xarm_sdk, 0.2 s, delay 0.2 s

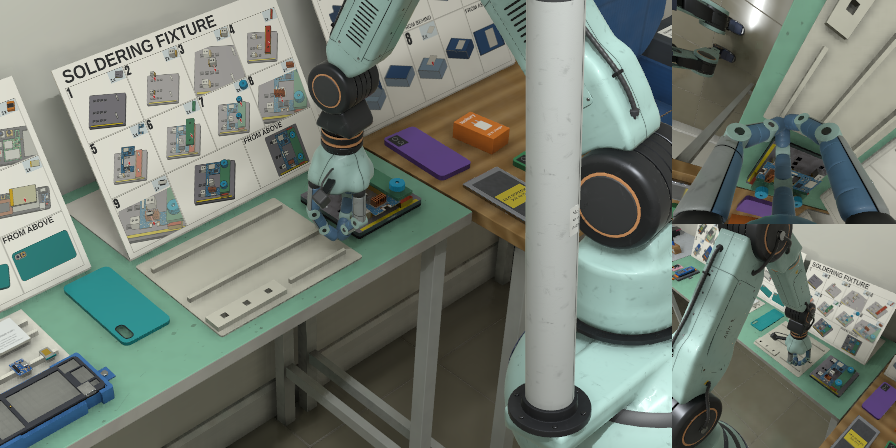R 404 59 855, 1 1 -100, 100 -1 1, 0, tips 0 -6 145, 8 3 147, -8 3 147. Base. Camera -574 972 1841, 59 -55 -59, -68 -74 1
arm.set_servo_cartesian([403.5, 59.1, 854.9, 179.2, -0.4, 89.4])
arm.set_gripper_position(0)
arm.move_thumb(0.0, -6.3, 145.4)
arm.move_index(8.2, 2.9, 147.0)
arm.move_middle(-8.0, 2.9, 146.9)
base.move(0.0, 0.0, 0.0)

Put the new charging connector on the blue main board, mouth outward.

arm.set_servo_cartesian([415.9, -34.8, 857.3, 173.8, -1.0, 89.4])
arm.move_thumb(0.0, 0.1, 141.9)
arm.move_index(-4.3, -2.5, 138.9)
arm.move_middle(5.2, -2.8, 139.0)
base.move(0.0, -0.1, 0.0)
